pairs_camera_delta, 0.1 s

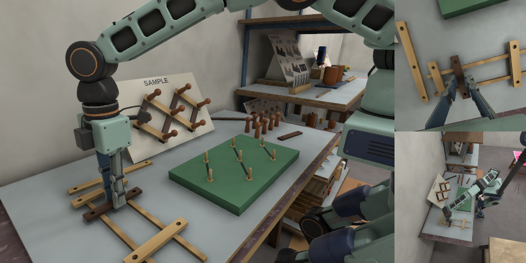R -180 138 498, 0 93 36, 75 24 -62, 21. Base. Camera 1073, 0 -93 -36

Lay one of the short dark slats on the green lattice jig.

position x=+15 y=-23 z=+0 rotation rx=+0.0 ry=-3.4 rz=-1.3 grip=-21 | base forward=+0 left=+0 turn_left=+0.0
